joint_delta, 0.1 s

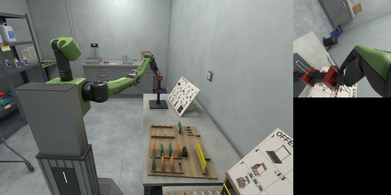R joints 81 28 43 -80 -41, 699 -516 1187, 0 -51 -86, 100 6 -4, 6, tips 15 31 124, 16 58 126, 7 45 63, -11 43 56. Torso joints 701. Base. Camera -717 -484 1579, 91 4 -42, 5 -100 1

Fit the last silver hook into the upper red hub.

R500501498497504494t503514496i502487495m500500500r500500500 B500500500
